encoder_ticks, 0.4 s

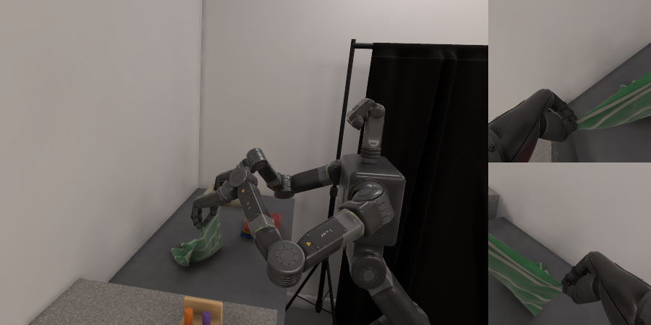R joints 62 18 -46 106 21 -102 49, 547 -77 252, 18 -1 -98, 98 -2 18, 0, tips 14 39 125, 22 49 125, 4 48 125, -13 47 122, -28 49 110. L joints 64 39 -47 110 37 -89 47, 552 183 252, 18 0 -98, -98 2 -18, 0, tips 16 -39 124, 21 -51 126, 7 -50 127, -13 -47 122, -28 -49 109. Torso joints 315. Base. Camera 258 1221 760, 15 -96 -26, -98 -17 6
2748,2252,1530,3251,2292,890,2608,0,14,39,125,22,49,125,4,48,125,-13,47,122,-28,49,110,2771,2494,1512,3296,2474,1039,2587,0,16,-39,124,21,-51,126,7,-50,127,-13,-47,122,-28,-49,109,315,0,0,2048

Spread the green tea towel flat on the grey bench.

2812,2233,1554,3196,2307,906,2568,0,20,76,104,18,27,114,5,38,120,-13,47,122,-28,49,110,2835,2465,1527,3253,2474,1012,2570,0,20,-75,105,19,-31,116,5,-37,120,-12,-48,122,-28,-49,109,315,0,0,2048
